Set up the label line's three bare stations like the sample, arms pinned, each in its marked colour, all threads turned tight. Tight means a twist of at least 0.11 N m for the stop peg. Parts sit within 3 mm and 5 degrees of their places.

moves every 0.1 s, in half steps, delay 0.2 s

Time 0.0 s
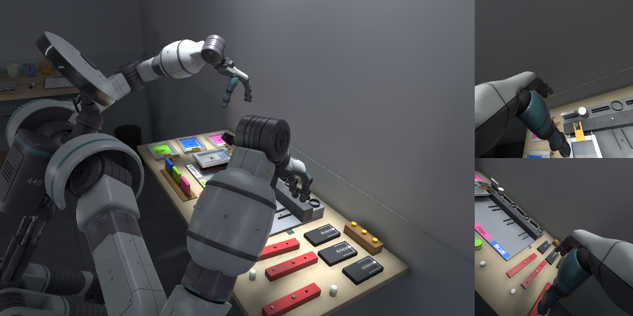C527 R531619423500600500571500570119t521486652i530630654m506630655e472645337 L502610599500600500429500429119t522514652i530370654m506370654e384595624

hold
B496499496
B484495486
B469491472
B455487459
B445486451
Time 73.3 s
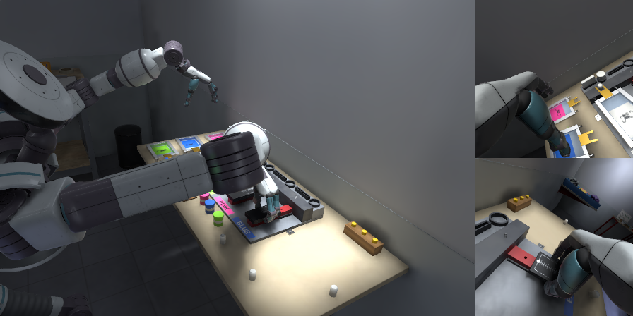C527 R529674490501600499551499414052t521521653i529594654m506594654e500582408 L460622629500600500415500448119t522514652i530370654m506370654e332612606

hold
R500500500t500514498i500490499m500494499
Rt500502500i500498500m500499500
Rt500499500i500501500m500501500
hold
R500498500i500501500m500501500
R500496500t500499500i500501500m500501500
R500490500t500496500i500504500m500504500
R500486500t500492500i500508500m500507500
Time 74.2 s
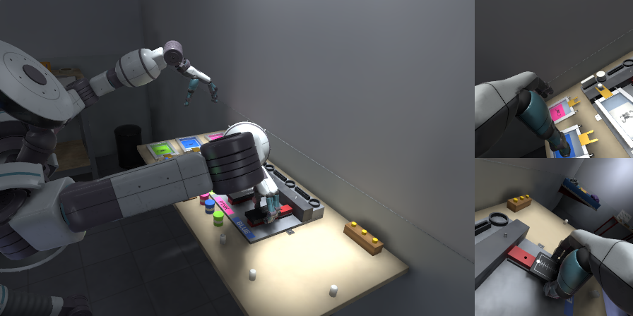C527 R529674490501600499551499414056t521519653i530596655m505596655e500582408 L460622629500600500415500448119t522514652i530370654m506370654e332612606

R500480500t500494500i500506500
R498482499t500498500i500502500m500503500
R500488500
R500496500
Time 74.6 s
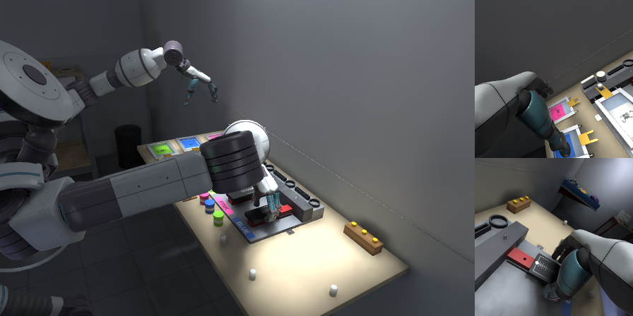C527 R529672490501600499551499414067t521514653i530602655m505601655e500581408 L460622629500600500415500448119t522514652i530370654m506370654e332612606

hold
hold
Rt501499500i500502500m500499500
Rt501494501i498508501m500486495
Rt500484501i495515501m501464476
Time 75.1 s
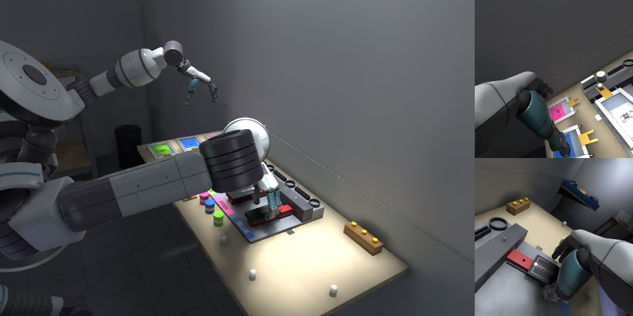C527 R529670490501600499551499414069t521513653i530602655m505603655e499580407 L460622629500600500415500448119t522514652i530370654m506370654e332612606

Rt500479499i493522498m502457454
Rt500481498i494515498m503470452
Rt500488498i496510498
Rm501497488
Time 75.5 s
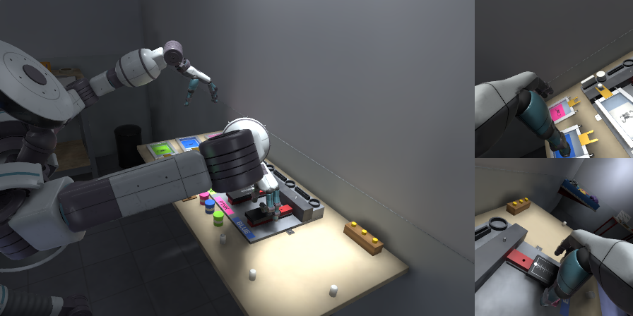C527 R529670490501600499551499414074t521498654i525619655m507565628e499580407 L460622629500600500415500448119t522514652i530370654m506370654e332612606

Rm500500493
hold
hold
R511482498500492500500t500508501i500497501m500500499
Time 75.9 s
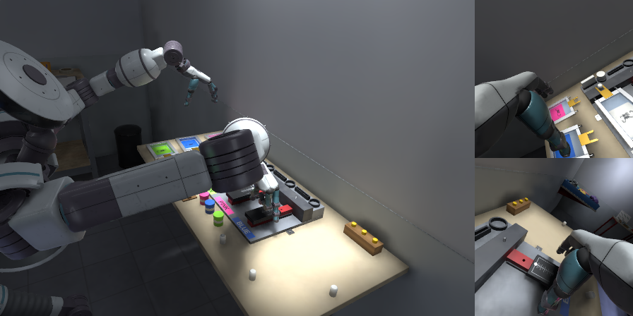C527 R529670490501600499551499414084t521486652i521628653m508554595e499580407 L460622629500600500415500448119t522514652i530370654m506370654e332612606

R528464496498486499500t500511501i500493501e494478485
R560458490500478497500t500513501i500491501e494476475
R587468485500472497500t500511500i500491500e497486470
R605480482498470499500t500511500i500491500e501498468
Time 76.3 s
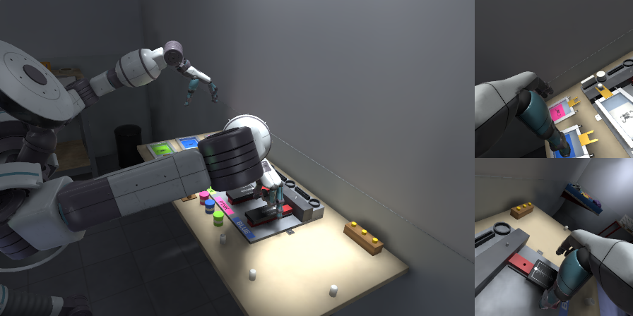C527 R532665489501600499556498417072t521495653i521622655m508554593e499578406 L460622629500600500415500448119t522514652i530370654m506370654e332612606

R611490484498468499500t500510500i500490500e503506472
R613496483500468497500t500511500i500490500e503508472
R612498482499468494500t500511500i500490500
R612500482499468494500t500511500i500489500
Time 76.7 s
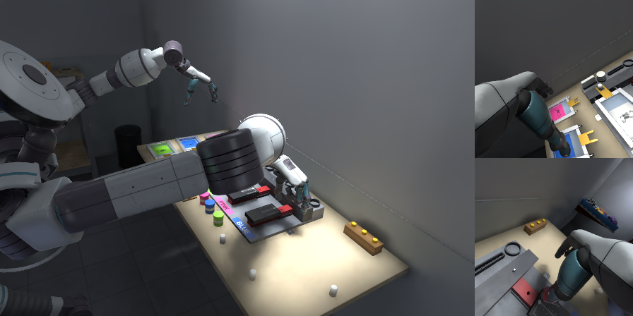C527 R553662486501600498573498431052t521509653i521609655m508554593e499577401 L460622629500600500415500448119t522514652i530370654m506370654e332611606

R612506482501468496500t500510500i500489500
R613508483501468496500t500509500i501489500e508524483
R612510482501468496500t500509500i501490500e507522490
R608512484501468496500t500509500i501489500e508526493
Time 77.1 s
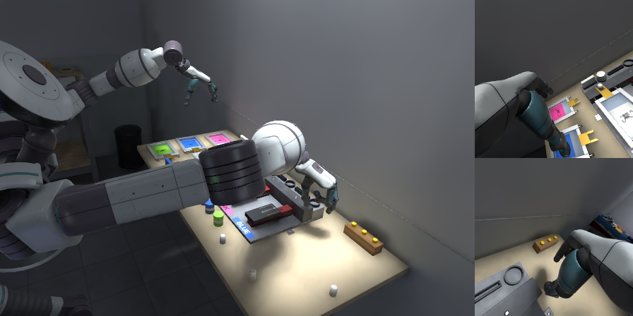C527 R576662483503600498586496449032t521522653i521595655m508554593e500581397 L460622629500600500415500448119t522514652i530370654m506370654e332612606

R601516484501470496500t500509500i500494500e509532494
R580520488501476496500t500502500i500495500
R553524490501482496500t500503500i500496500
R525518497501490496500m500500499
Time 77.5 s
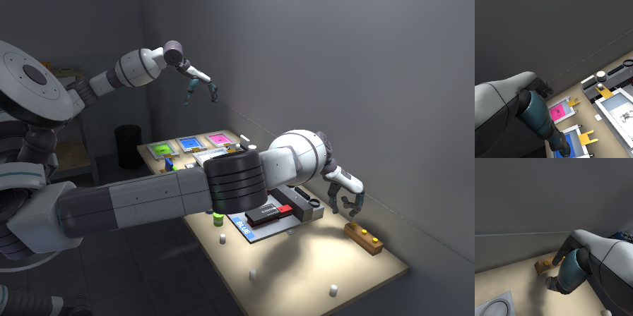C527 R597664480504600498595495468016t521533653i523585655m508554593e502586396 L460622629500600500415500448119t522514652i530370654m506370654e332612606

R508508499t501510498i502490498m500500497
Rt500501500i500499500m500500501
Rm500500501
hold
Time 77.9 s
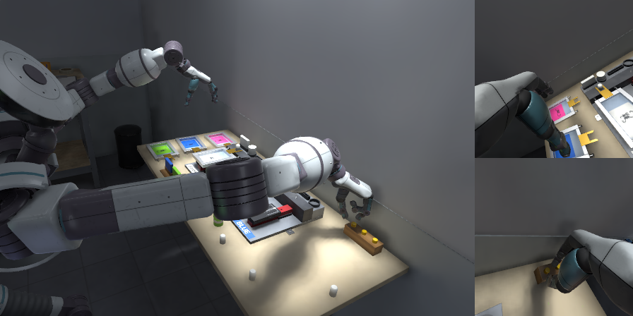C527 R602667479506600498596494474007t522538652i524577654m508554591e503590396 L460622629500600500415500448119t522514652i530370654m506370654e332611606

hold
R510510500
R517520501
R520528500
R514530501
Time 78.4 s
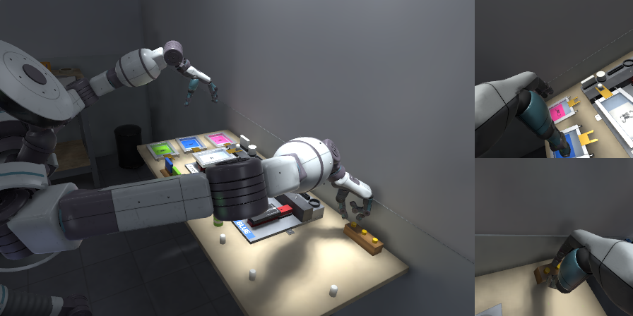C527 R602667479506600499596494474011t521535653i523580655m508554593e503591396 L460622629500600500415500448119t522514652i530370654m506370654e332611606

R507526500
R502522501
R500512500
R500510500
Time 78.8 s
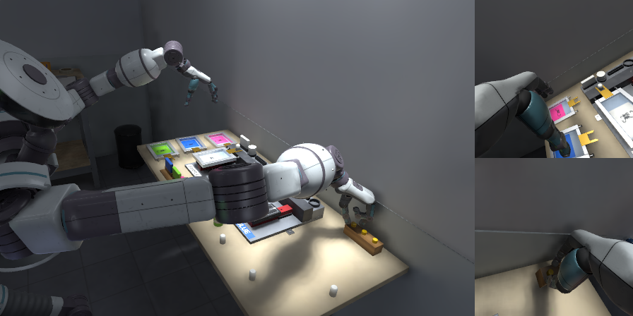C527 R605673479506600498596494474011t521535653i523580655m508554593e504595399 L460622629500600500415500448119t522514652i530370654m506370654e332611606

hold
hold
Rt500503500i500497500
Rt500504500i500495500
Rt500504500
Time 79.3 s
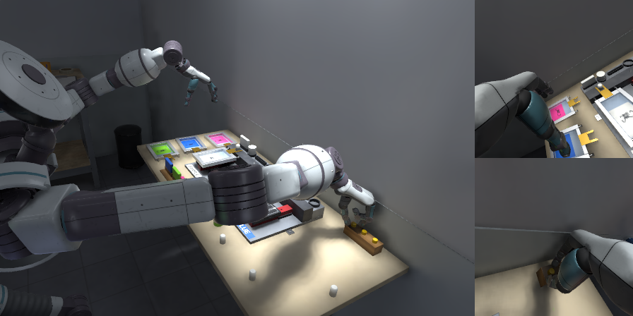C527 R605674479506600499596494474011t521536653i523580655m508554593e504595399 L460622629500600500415500448119t522514652i530370654m506370654e332611606

Rt501505500i501495500
Ri501495500
Rt501506500i501495500
Rt500506500i500500499
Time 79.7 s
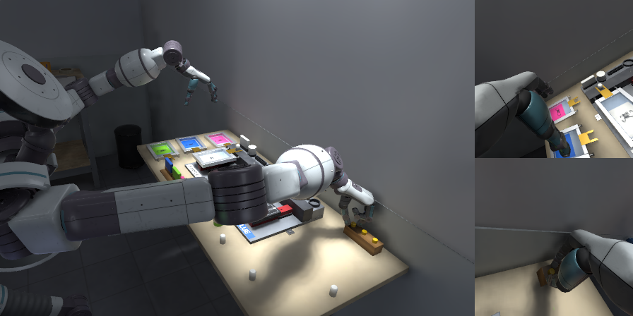C527 R605674479506600499596494474006t521538653i524575655m508554593e504595399 L460622629500600500415500448119t522514652i530370654m506370654e332611606

Rt500502499i500498499
Rt500504498i500494498m500500499
Rt501507498i501490498m500500496
R501500498t501509498i502490498
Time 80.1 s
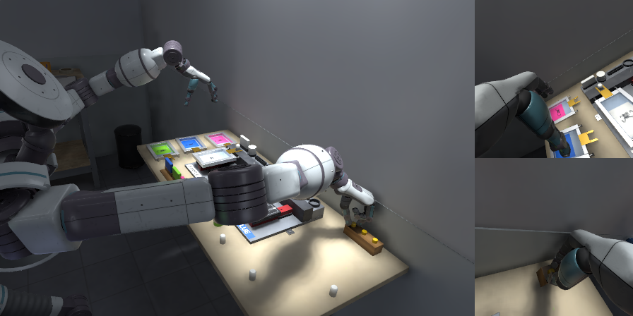C527 R605674479506600499596494474003t521541654i524574655m508554593e504595399 L460622629500600500415500448119t522514652i530370654m506370654e332611606

R501484498m500500496e497486500
R500468500m500500496e496478499
R499456502m500500496e496478499
R499450502m500500496e496478499
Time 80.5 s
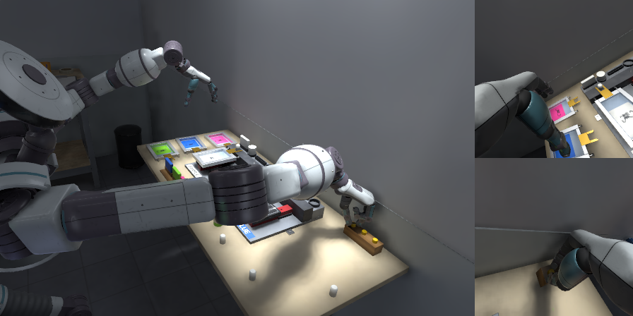C527 R605673479506600499596494474002t521540653i525572655m508554589e504594399 L460622629500600500415500448119t522514652i530370654m506370654e332612606

R496452502499502502500e495478504
R483448515499506502500m500500496e491472508
R462446534502512501500e491466521
R439446554502516501500m500500497e489462532
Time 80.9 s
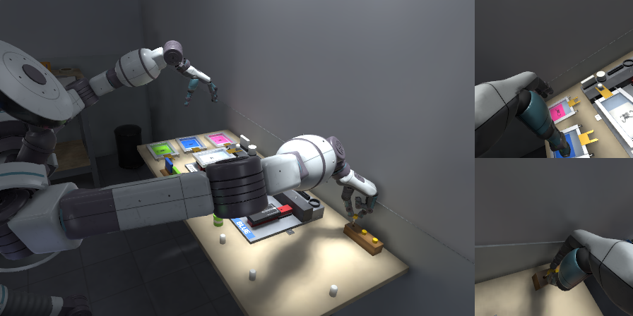C527 R605665479506600499596493474002t521540653i525571655m508554584e503590398 L460622629500600500415500448119t522514652i530370654m506370654e332611606

R425454566499520502500m500501498e486466545
R414466573499520502500e486468555
R413478575499520502500e485472559
R413482577500520503500
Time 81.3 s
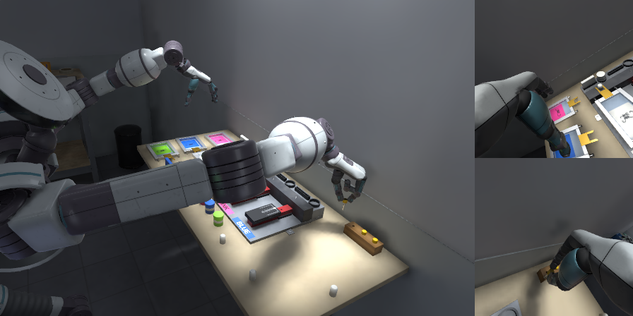C527 R594653488505600499593494464002t521540653i525571655m509555580e500583404 L460622629500600500415500448119t522514652i530370654m506370654e332611606

R412488576500520503500
R412490576500520503500e483488568
R412492576500520503500e480486573
R411492578500520503500e479492577
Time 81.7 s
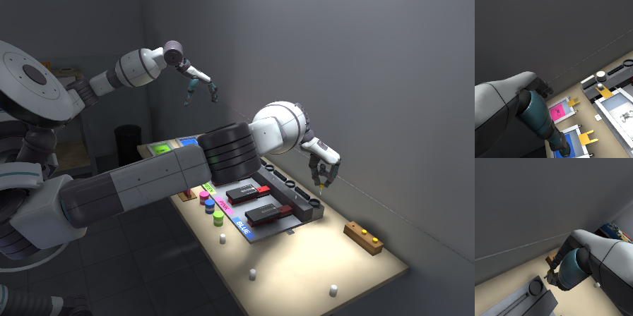C527 R579649501505600499588495453002t521540653i525571655m509555579e498579415 L460622629500600500415500448119t522514652i530370654m506370654e332611606

R409494576499520502500t503509497m500500499e476496577
R409496576498520503500e472498579
R411496578500520503500e471500581
R411498578500520503500e469506580
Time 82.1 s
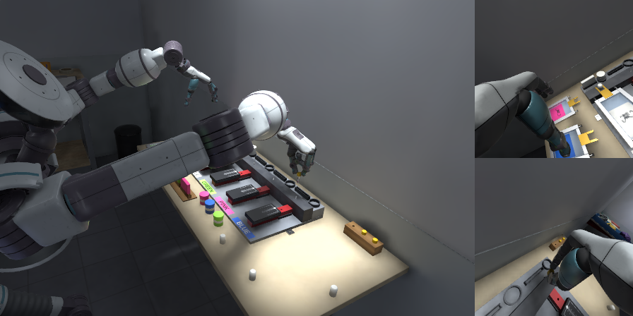C527 R559647518504600499580496440002t521541653i525572655m509556579e494576429 L460622629500600500415500448119t522514652i530370654m506370654e332612606

R412502576500520503500e468512581
R412506576500520503500e464512583
R412506576500520503500e460514582
R412510576499518502500e456518584
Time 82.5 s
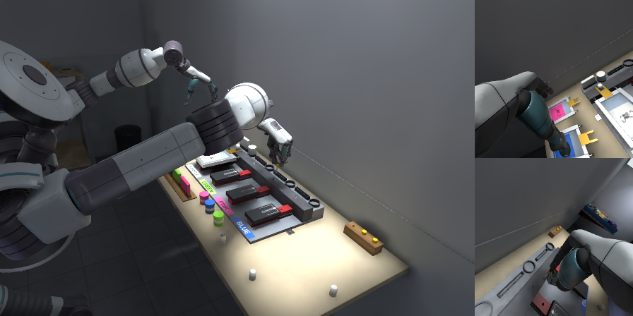C527 R541647533503600499571497429002t522541653i525572655m509555578e488577445 L460622629500600500415500448119t522514652i530370654m506370654e332612606

R413516575499518502500e457530583
R417528573500518503500e466554577
R425542566500520503500e474582571
R442554549502516501500e484582553
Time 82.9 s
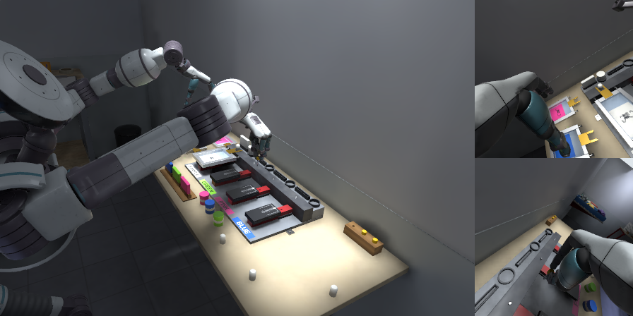C527 R523649549502600499561498420002t522541653i525572655m509555578e479581461 L460622629500600500415500448119t522514652i530370654m506370654e332611606

R469556527500512500500e490562533
R491542508e499540514
R497520500
hold
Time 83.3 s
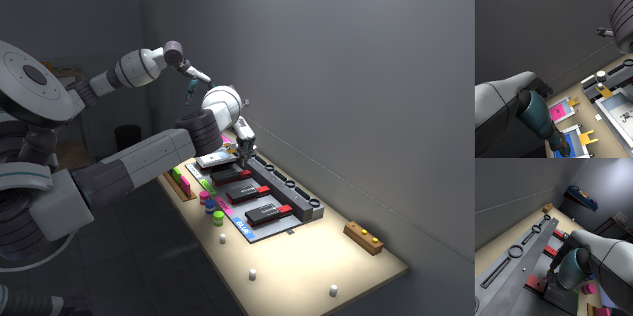C527 R511658559501600499551499414002t522541653i525572655m509555578e475595472 L460622629500600500415500448119t522514652i530370654m506370654e332612606

hold
Rt501508499
R502500501
hold
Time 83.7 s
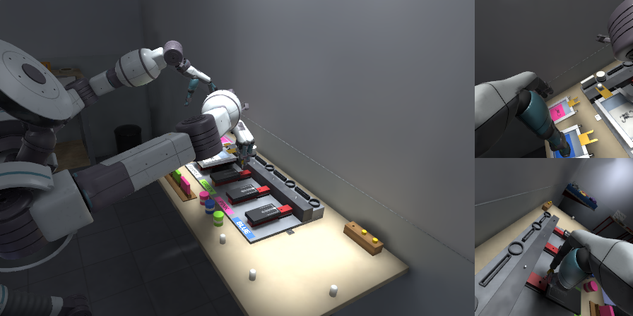C527 R511661559501600499550499414002t522541653i525572655m509555578e476597473 L460622629500600500415500448119t522514652i530370654m506370654e332611606

hold
hold
R496504505497502498500
R496510509494502495500e476496525 Le500502500
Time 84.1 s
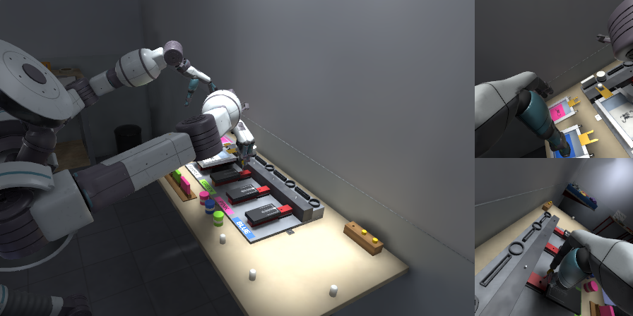C527 R511661559501600499551499414002t522541654i525572655m509555578e476597473 L460622629500600500415500448119t522514652i530370654m506370654e332611606

R492516514489500492500e464494538
R492514514487500490500e458494541
R493512512487500490500e461502538
R496508509490500493500e470504530
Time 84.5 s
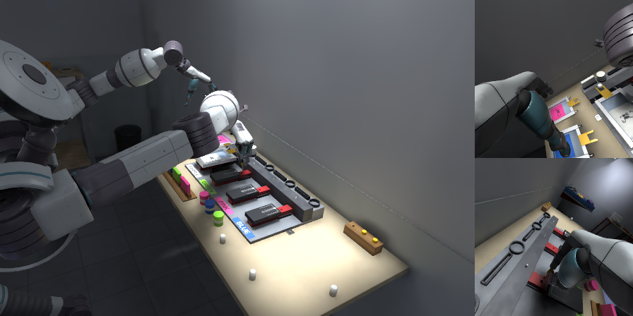C527 R510662560504600495550494414002t522541654i525572655m509555578e472597477 L460622629500600500415500448119t522514652i530370654m506370654e332611606

Re483498515
hold
R500502500
hold
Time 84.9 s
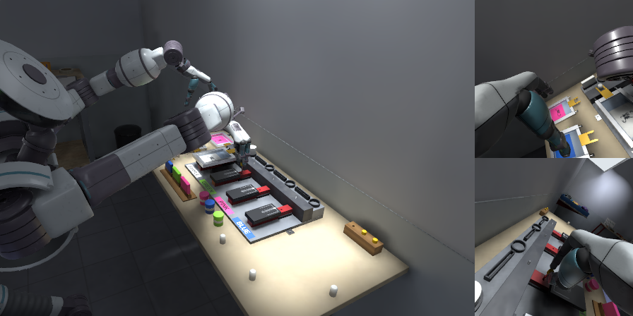C527 R509664562508599488549486414002t522541654i525572655m509555578e465597483 L460622629500600500415500448119t522514652i530370654m506370654e332611606

hold
hold
hold
hold
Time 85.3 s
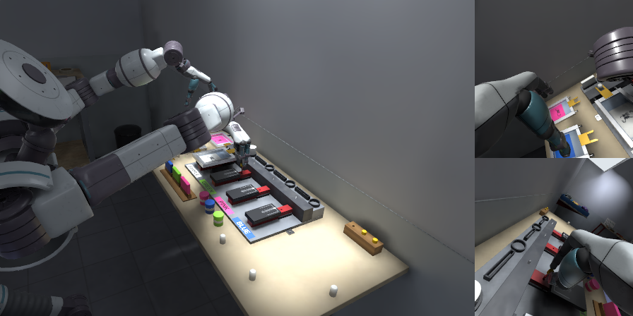C527 R509664562508599488549486414002t522541654i525572655m509555578e465597483 L460622629500600500415500448119t522514652i530370654m506370654e332611606

R500500500498500499500
R497504500
R497506500
R498506499
R501506498
